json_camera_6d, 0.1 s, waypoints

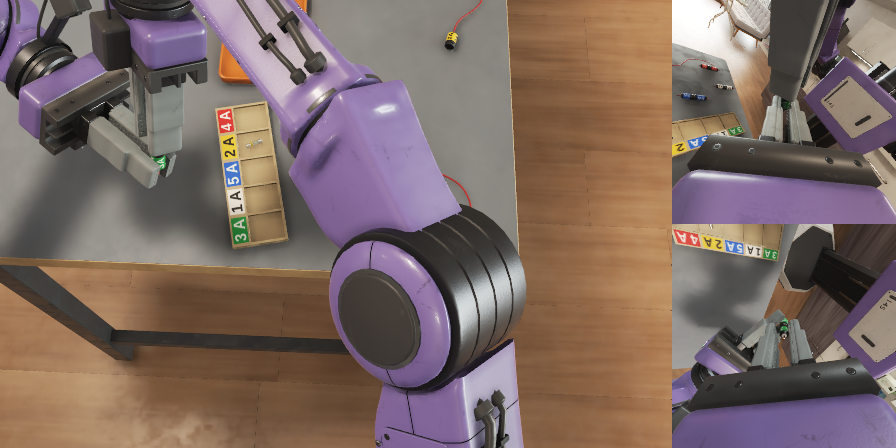R -157 -83 645, -14 72 68, 54 63 -56, 19. L -169 -55 677, 77 63 -12, -54 54 -65, 11. Camera 769, 0 -36 -93
{"right": {"position": [-0.157, -0.083, 0.645], "rotation": [0.833, -0.289, 0.471, 0.535, 0.633, -0.559], "gripper": 0.019}, "left": {"position": [-0.169, -0.055, 0.677], "rotation": [0.345, -0.565, -0.750, -0.537, 0.536, -0.651], "gripper": 0.011}}

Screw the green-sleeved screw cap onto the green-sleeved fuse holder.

{"right": {"position": [-0.157, -0.083, 0.645], "rotation": [0.162, -0.663, 0.731, 0.977, 0.211, -0.025], "gripper": 0.019}, "left": {"position": [-0.169, -0.055, 0.677], "rotation": [0.344, -0.565, -0.750, -0.543, 0.533, -0.649], "gripper": 0.000}}
